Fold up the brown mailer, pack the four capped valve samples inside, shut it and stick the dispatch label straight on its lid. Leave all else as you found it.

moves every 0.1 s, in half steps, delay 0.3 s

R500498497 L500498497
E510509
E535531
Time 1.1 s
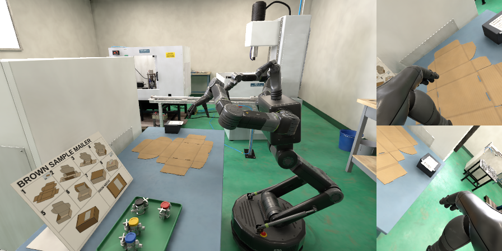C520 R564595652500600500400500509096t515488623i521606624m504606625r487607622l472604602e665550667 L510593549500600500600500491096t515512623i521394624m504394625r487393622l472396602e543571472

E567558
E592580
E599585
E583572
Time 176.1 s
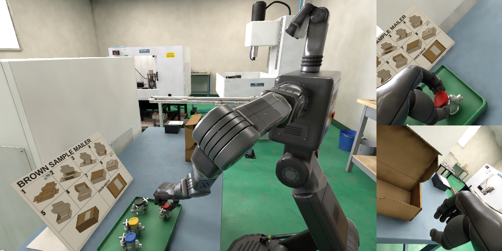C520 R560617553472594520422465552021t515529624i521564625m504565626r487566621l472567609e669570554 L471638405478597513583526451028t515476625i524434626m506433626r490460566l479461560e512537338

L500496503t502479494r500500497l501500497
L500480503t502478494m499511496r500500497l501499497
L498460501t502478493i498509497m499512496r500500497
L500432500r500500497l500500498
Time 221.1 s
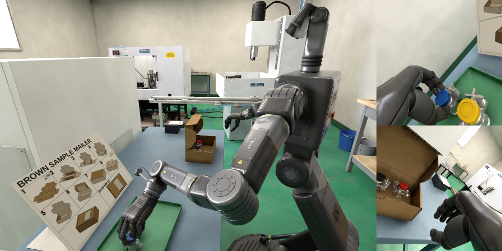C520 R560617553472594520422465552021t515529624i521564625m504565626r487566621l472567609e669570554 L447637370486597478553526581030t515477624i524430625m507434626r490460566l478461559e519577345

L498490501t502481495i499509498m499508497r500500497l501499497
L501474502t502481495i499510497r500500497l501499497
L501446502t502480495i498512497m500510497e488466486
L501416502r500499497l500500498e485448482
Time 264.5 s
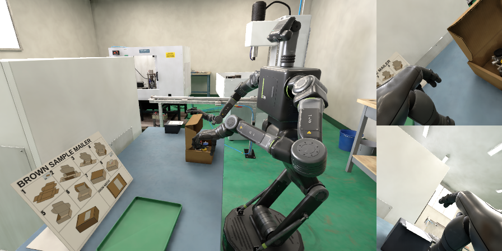C520 R497623631410541512459409506096t515488623i524606624m507606626r490540566l478539560e599568640 L512612471475596513585528456092t515507624i522399625m505401627r487437616l478450600e588579389

Lr501492498l501490495
Ll500494497
Rt500501501i500498501m500498500 Lt500498501i500502501m500503500r500499499l500498499
R500500498i500499501m500499500 L500496502r500502500
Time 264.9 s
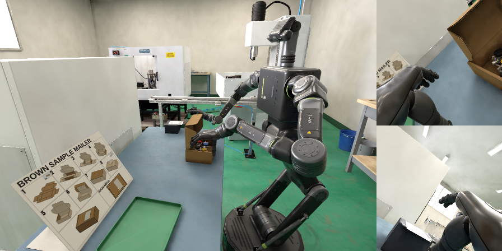C520 R497623631410541512459409506096t515488623i524606624m507606626r490540566l478539560e599568640 L512612471475596513585528456096t516512623i521394624m504394626r488397622l472400604e588579389

Rt500503501i500497501m500498500 L499492506t499496501i500504501m500501500l501500500
R498502498 L497490508r500503500l500502501
R498502500 L497490506t500493502i500503501m500502500r500506500l500504503
R500502498t500503501m500499500 L497488506t500499500i500496499m500501500r500501500l500499500
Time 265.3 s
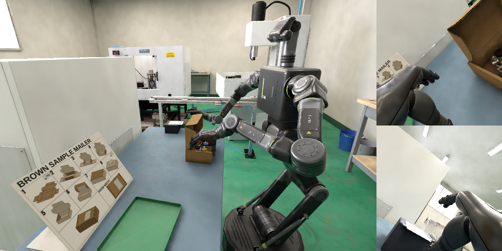C520 R497623631410541512459409506096t515489624i524603625m506605626r490540566l478539560e599569640 L512611472475596513585528456096t515510624i521398625m504396626r488396622l472397603e588579389

R500502498t500508502i500499500m500496500r500500498l501500499 L499488508t500496500i500498499m500505500r500504500l500501501
R500502498t500502500i500500499m500497500r500500499l501500500 L499488508r500505500l500504502
R498502498t500506501i500501500m500497500 L499490506t500497500i500503500m500506500l500504502
R498502498t499497499i500506498m500499500r500500501 L497490506t500496500i500503500m500505500r500505500
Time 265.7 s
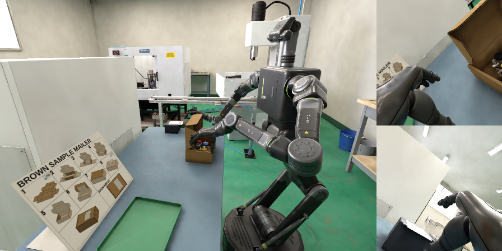C520 R497624631410541512459409506092t516494625i524599626m506602625r490540566l479539559e599570640 L511609474475596513585528456091t515505625i521400626m504398625r488399622l472399604e586579390

R500502498t499501499i500502498m500496500 L497490506t500496500i500505500m500506500r500505500l500504502
R500502498i500501499 L497488506i500509500m500505500r500505500
Rt500503500i501501499m500496500 L499488508t500497500i500504500m500505500r500505500l500504502
R498500500i501503498 L499488508t500496500i500502500m500505500r500505500l501504502
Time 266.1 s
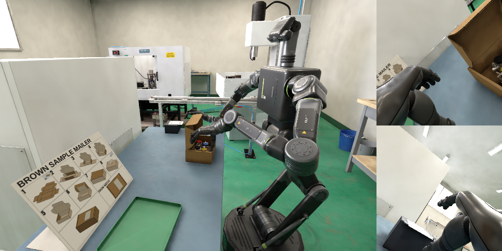C520 R497625631410541512459409506088t515496625i523598627m506599625r490540566l479539559e599570639 L511607476475596512585527456080t515500625i521404626m504405625r488407621l472404607e584580392

R498502500t500503500i501502498m500497500 L499490506t500495500i500504500m500505500r500505500l501504501
Rt500501500i500503499m500499500 L499490506i500508500m499505500r500505500l500505501
R500502498t500509501i500503499m500496500r500500498l500500499 L497490508t500495500i500509500m499505500r500505500l500503500
R500502498t500502500i500502499m500498500r499500500l499500500 L497488508i500502500m500505500r500504500l499500499
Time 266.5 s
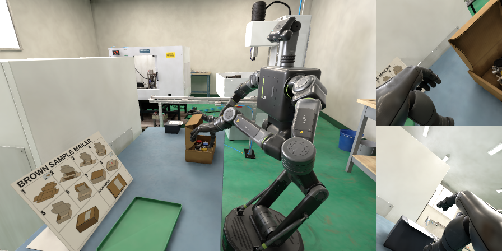C520 R496625631410541512459409506082t515499625i524596627m506595625r490540566l479539559e599571639 L511605478475596512585528456070t515496625i521410626m505411625r488413621l473411609e582580393

R500502498t500502500i500496499m500496500r500500501l500500501 L499488506t500495500i500503500m500505500r500504500l499500499
R498502496t500497500i500493500m500499500r500500501l500500501 L499488506i500504500m500505500r500504500l499503498
Rt500506500i500499501m500495500r500500499l501500499 L499490506t500495500m500505500r500505500l499503498
R500502498t500498500i500501500m500499500r500500499l500500499 L497490506i500505500m500505500r500505500l499503498
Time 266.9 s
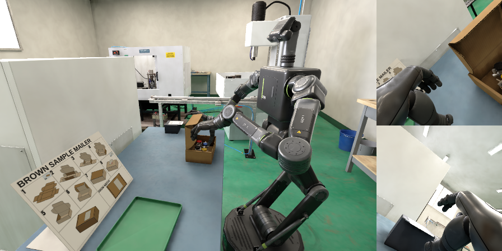C520 R496626631410541512459409506076t515503625i524597626m506592625r490540566l478539559e599572639 L510603480475596513585528456058t515491625i521417626m504417625r488419621l473418611e580580394

R500502500t500501499i500497499m500497500 L497488508t500496500i500506500m500505500r500504500l500500499
Rt500500499i500492499r500500501l500500501 L497486514498498498500t500496500m500504500l500503500
R500500498i500492500m500497500 L496484524497496494500i500500499m500499500r499498500l500499500
R500502498t500504500i500496500 L490478541495492486500m500498500l500499500
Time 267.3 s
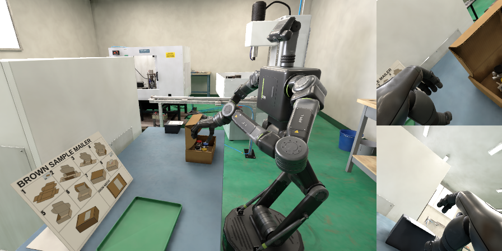C520 R496627631410541512459409506073t515503625i524593626m506589625r490540565l479539559e599573638 L510600482475596513585528456047t515486625i521424626m504424625r488425621l472421609e577580396

R498504498t500505500m500497499r500500499 L487472557494488479500i500497500r500498500
Rt500501500m500499500r500500499 L486468565492486477500t500503500i500496500m500497500r500497500l500497500
R498502500t500503500i500499500m500498500 L486468567490486477500t500501500i500498500m500499500r500499500l500499500
R500502498t501512500i500494500m500494500r500500498l500500498 L486468567490486477500t500505500i500495500m500495500r500495500l500496500
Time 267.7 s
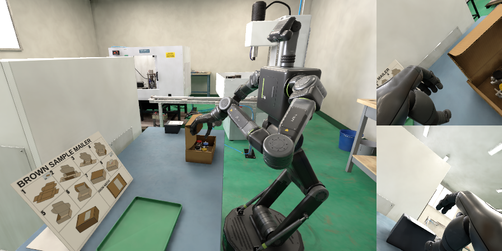C520 R496628631410541512460409506063t515508624i524586626m506586625r490540566l479539560e599574638 L508596490484598508590518460044t515483625i521424625m504423626r487423622l472421609e565580407

Rt500504500i500497500m500496500r500500501l501500500 L486468565490486477500t500501500i500499500m500499500r500499500l500499500e431460596
R502500498i500500499m500499500r500500501 L486468565490486477500t500506500i500494500m500494500r500494500l500494500e440450593
R500502498t500506499i500496499m500496499r500500499l500500499 L486468565492486477500t500501500i500499500m500499500r500499500l500499500e446436586
R500502498t499500500i500499500m500499500r500501500l500501500 L485478575493490483500t500505500i500495500m500495500r500495500l500495500e455426576
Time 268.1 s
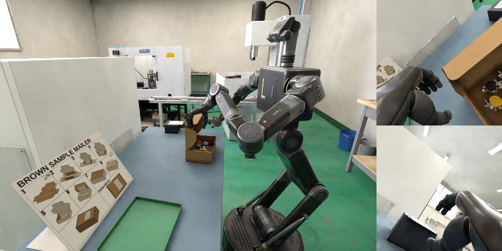C520 R496629631410541512459409506051t516516624i524582626m506581625r490540565l479539559e599574638 L506590504501600500595499469052t515486625i521419625m504420626r487419622l472418609e549574427

R500502498t500502500i500498500m500499500l500500501 L482494587497494492500e469444580
Rt500508499i500495500m500495500r500500499l500500499 L482506591l501498500e483470583
R502502498t500502500i500496500m500497500r500500501l500499500 L486516587l501500500e487470575
R502500498502500500500t500503500i500498500 L490528565e492470551
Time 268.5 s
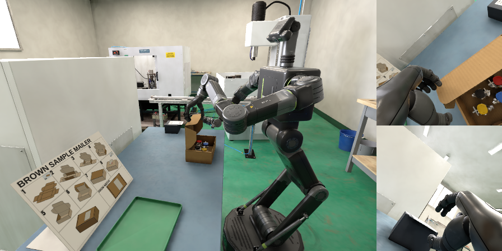C520 R495630631410541512459409506049t515516624i524581625m506579625r490541566l479539559e598575637 L503586521514599495596485477060t515491625i521415625m504415626r487415622l472412609e540561445

R500500496t500508499i500496500m500496499r500500499l500500499 L495540540t500499500i500501500m500501500r500501500l500501500e496480528
R500500496t500499500i500497500m500498500r500499500l500501500 L501538514t500496500i500502500e499494510
Rt500503500m500497500r500500499 L502530502t501491499i500505500m500503499r500505500l500505500e500500502
R500500500t500496501m500501501r500500501 L504518498500500500500t502482498i500509500m500505499r500505500e498492502
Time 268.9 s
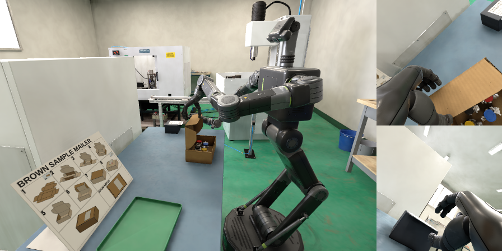C520 R495631631410541513459409505039t515522624i524576625m506575625r490540566l478539559e598576637 L500592536514599495596485477062t515492625i521414625m504414626r487414622l473412609e538555456

R500502500t500501500i500499500m500499500 L506508497t503473496i500513499m500507499e498490498
Rt501508498i500495499m500496499r500500499l501500499 L519506494501500506500t503471494i500514498m500507499r500504500e499498488
Rt500499500i500498500m500499500r500500501l501500500 L531510491507500517500e502512474
Rr500500501 L541516490508500521500t503472495
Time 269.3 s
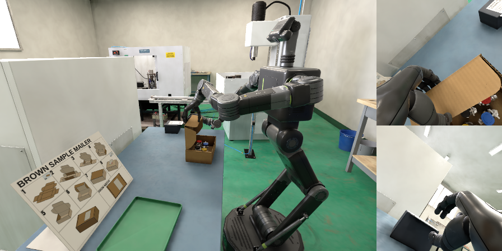C520 R495631631410541513459409505036t515522624i524574625m506573625r490540566l478539559e598577636 L501596536514599495596485477056t514488624i521417625m504417625r487417622l473417609e538554455

Rr500500501 L541518488508500521500t502476494i500515498m500511499r500504500l500502500
L537522489506500519500t500494499i500510499m500509500r500503500l500508500
L535526491505500514500t499503501i500506500m500506500r500502500l500512500
L531530491503500510500t499508503i500502501m500501501l500510500
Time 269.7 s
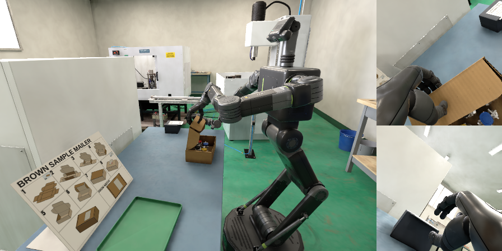C520 R495631631410541513459409505035t515522624i524572625m506572625r490540566l479539559e598577636 L507599534500600500597500477023t517464620i521427624m504424624r487421622l473418609e539557449

L529532490501500506500i500499501m500499501r500501500l500505500
L527532492502500504500t500500501m500499500l500498500
L525532492t501494498i500501499m500500499r500499500l500494500
R500498498 L525538490500500502500t501495498i500500499m500500499r500498500l500494500e506520497
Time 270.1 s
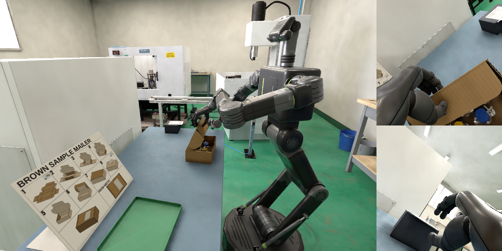C520 R495631631410541513459409505036t515522624i524572625m506572625r490540566l479539559e598577636 L513604533491600503597509477026t515470623i521430625m504429625r487423622l473430609e540562446

L523542490500500504500t501494498i500502499m500501500r500499500l500497500e506518497
L519544492501500506500t501495498i500501499m500501500r500499500l500498500
L517540493502500504500t500497499i500498500m500498500r500497500l500497500
L508528495t500508501i500490501m500491501r500492500l500493500
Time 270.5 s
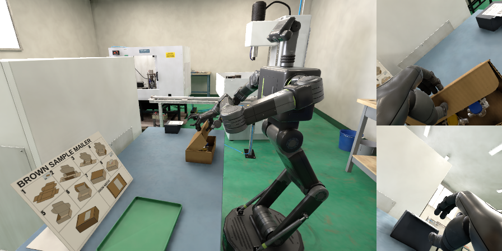C520 R495631631410541513459409505036t515522624i524572625m506572625r490540566l479539559e598577636 L518611532488599504597512477027t516471622i521429624m504428624r487422622l473424610e541566444

L502514496500500500500t500518501i500481501m500485501r500487500l500487499
L498506498t500522501i500481501m500484501r500491500l500490499
Lt500520500i500486500m501488500r500497500l500496500
Lt500514500i500497500m501493500r500503500
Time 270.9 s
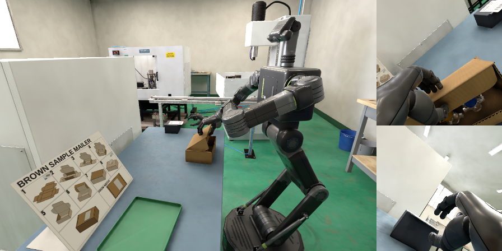C520 R495631631410541513459409505036t515522624i524572625m506572625r490540566l479539559e598577636 L520617531485599505596515477046t515480623i521419625m504419625r487414622l472416610e543569444

Lt500505500i500502500m500496500r500501500
Lt500499500i500506500m500499500
Li500502500
L502502496t500490501i500505501m500503500r500501500
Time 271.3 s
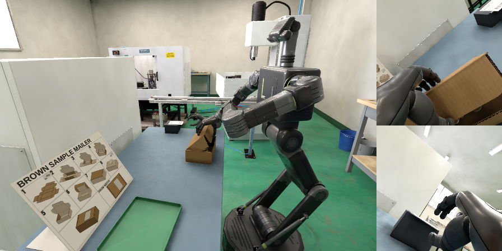C520 R495631631410541513459409505036t515522624i524572625m506572625r490540566l479539559e598577636 L520617531486599504596515477079t515501624i521407625m504406625r487411622l472411609e543570444

L504514496502498502500
L506526497502498504500t500495500i500504500m500501500
L506532495501500506500t500503500i500500499m500499500r500500501
L505536494t500505499i500498499m500498500r500499500
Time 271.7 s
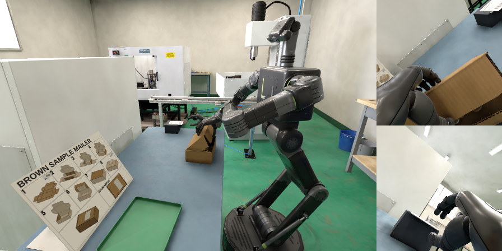C520 R495631631410541513459409505036t515522624i524572625m506572625r490540566l479539559e598577636 L520618531485599505596516478071t515495624i521409625m504407625r487411622l472412610e543570443

L504536496500500502500t500505500i500498500m500497500r500499500l500499500
L506534497t500503500i500498501m500497500r500498500l500498499e506512505
L510520495495500486500e499500506
L515514493492500471500i500501500m500501500r500501500l500499500e495492508
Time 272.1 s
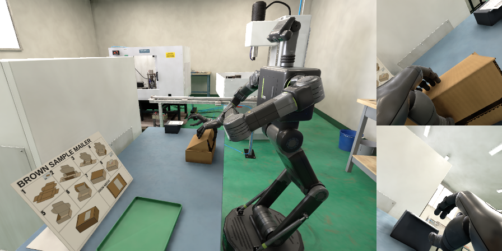C520 R495631631410541513459409505036t515522624i524572625m506572625r490540566l479539559e598577636 L521624531481598506595520478078t515500624i521407624m504405625r487410622l472412609e545575443

L517512493491500465500i500504501
L519516494491500469500t500497500m500503501r500501500l499495498
L519522494494500477500t500490501i500510502m500506502r500503501
L521528492t500489501i500512502m500508502l500497499
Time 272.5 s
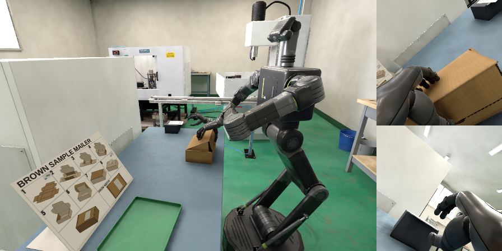C520 R496631631410541513459409505036t515522624i524572625m506572625r490540566l479539559e598577636 L523624531492600502597509477087t515501624i521400624m504398623r487403621l473412609e544572444

L521532492t500491500i500513502r501503501
L523534492495500486500t500493500i500514502m500511502l500501500
L523536492t500494500i500516502m500512502l500502501
L523538490t500494500i500517503m500513502r500504501l500502501
